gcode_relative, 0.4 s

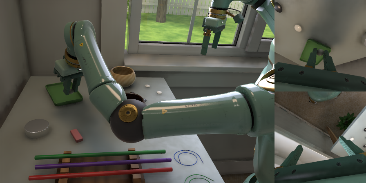R 449 -153 175, 0 0 -100, 0 100 0, 110. L 725 319 63, 33 -5 -94, 14 99 -1, 21. Camera 177 749 437, 49 -73 -48, -80 -59 8

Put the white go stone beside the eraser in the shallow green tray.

T1 G91 G1 X0.0 Y-0.1 Z0.0
T2 G91 G1 X22.1 Y-18.9 Z-31.6 A-0.4 B-4.6 C-1.9 S16.0
